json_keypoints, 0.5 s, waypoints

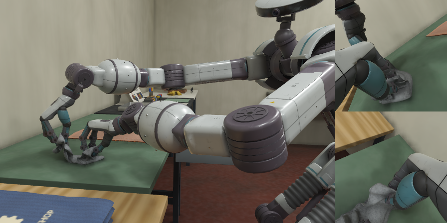R 993 23 878, -16 -4 -99, 97 16 -17, 2, tips 20 44 154, 29 65 155, 6 67 156. L 878 29 842, 43 -20 -88, -80 36 -48, 1, tips 21 -43 154, 34 -64 155, 5 -65 155. Base. Camera 656 1049 1149, -6 -99 -16, -100 6 1
{"right": {"points": [1012.7, 27.1, 996.0, 982.7, 20.8, 879.5, 1003.8, 24.3, 875.9], "thumb": [20.5, 43.9, 154.0], "index": [28.6, 65.3, 155.5], "middle": [5.8, 66.7, 155.9]}, "left": {"points": [826.2, 53.4, 947.1, 870.0, 32.9, 836.8, 886.7, 25.3, 846.8], "thumb": [21.1, -42.9, 153.7], "index": [33.5, -63.8, 155.4], "middle": [4.9, -64.7, 154.6]}, "base": [0.0, 0.0, 0.000]}

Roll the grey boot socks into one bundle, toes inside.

{"right": {"points": [1013.3, 26.8, 995.8, 984.0, 20.7, 879.2, 1003.5, 23.9, 875.9], "thumb": [25.6, 81.5, 138.1], "index": [28.8, 39.9, 143.6], "middle": [7.0, 52.9, 148.6]}, "left": {"points": [841.9, 46.1, 953.1, 866.0, 34.6, 831.0, 922.1, 9.0, 864.6], "thumb": [21.2, -21.8, 153.2], "index": [29.1, -92.9, 154.1], "middle": [5.8, -92.7, 154.2]}, "base": [0.0, -0.2, 0.000]}
